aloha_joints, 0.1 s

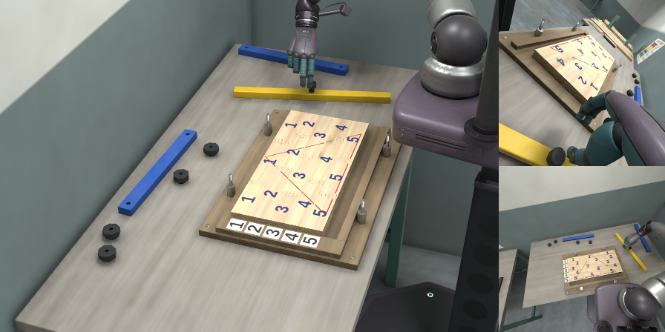R joints 60 78 58 74 -27 79 -118, 490 -148 73, -2 8 -100, -34 94 8, 42, tips 15 18 125, 24 75 126, 6 75 125, -10 40 66, -21 39 59. Torso joints 785. Base. Camera -317 1562 1148, 41 -70 -59, -87 -49 -2
[1.044, 1.360, 1.017, 1.293, -0.464, 1.386, -2.058, 0.44, 0.015, 0.018, 0.125, 0.024, 0.075, 0.126, 0.006, 0.075, 0.125, -0.010, 0.040, 0.066, -0.021, 0.039, 0.059, 0.785, 0.000, 0.000, 0.000]

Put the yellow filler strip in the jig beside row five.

[1.023, 1.358, 0.988, 1.226, -0.522, 1.415, -2.124, 0.44, 0.015, 0.018, 0.125, 0.024, 0.076, 0.126, 0.006, 0.075, 0.126, -0.010, 0.040, 0.066, -0.021, 0.040, 0.060, 0.785, 0.000, 0.000, 0.000]
